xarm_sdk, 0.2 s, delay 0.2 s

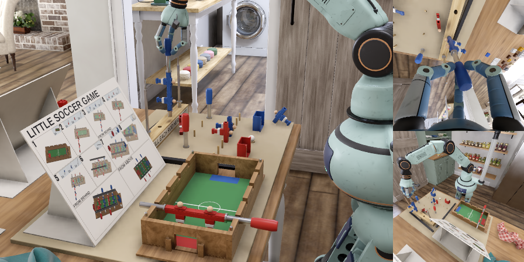R 637 -258 295, 24 -5 -97, 95 -19 25, 21, tips 0 -16 146, 18 11 146, -16 10 146. Base. Camera 125 1243 661, 25 -89 -39, -96 -26 -2
arm.set_servo_cartesian([636.6, -258.5, 294.8, 165.6, 0.0, 78.6])
arm.set_gripper_position(127)
arm.move_thumb(0.0, -15.9, 145.9)
arm.move_index(18.2, 10.9, 146.1)
arm.move_middle(-15.8, 10.0, 146.3)
base.move(0.0, 0.0, 0.0)

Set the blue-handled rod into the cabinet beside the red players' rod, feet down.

arm.set_servo_cartesian([607.1, -252.5, 322.3, 162.8, 0.8, 74.6])
arm.set_gripper_position(257)
arm.move_thumb(0.0, -28.4, 145.9)
arm.move_index(25.9, 15.0, 146.6)
arm.move_middle(-24.8, 14.5, 146.3)
base.move(0.0, 0.1, 0.0)
